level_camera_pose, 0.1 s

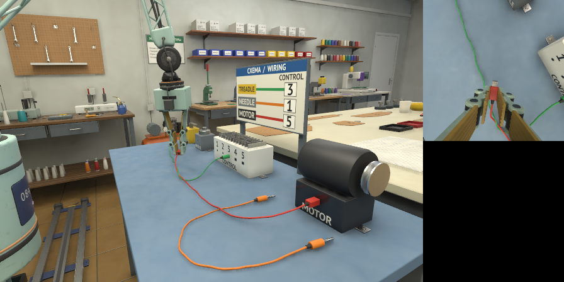R -140 249 908, 2 100 9, 98 0 -20, 17. Camera 334, -1 24 97, 100 4 0
R465562477502600509598500480017

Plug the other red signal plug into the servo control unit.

R467561474503600508594500465000
